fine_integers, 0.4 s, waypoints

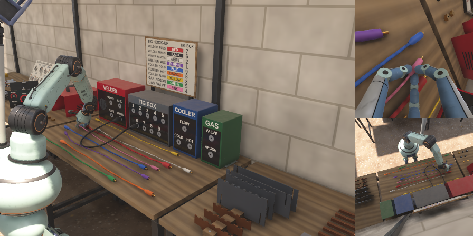R 453 457 34, 1 67 -74, 88 35 32, 9, tips 0 -13 145, 10 5 145, -11 8 145. Base. Camera -529 -1393 782, 68 66 -33, 70 -71 1
45257,45715,3352,-13498,-22654,-8726,928,0,-1332,14542,956,526,14459,-1119,789,14542,0,0,0

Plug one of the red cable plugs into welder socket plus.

45916,52890,2848,-13483,-22664,-8713,0,0,-797,14280,874,386,14427,-588,93,14219,9,-2,-2
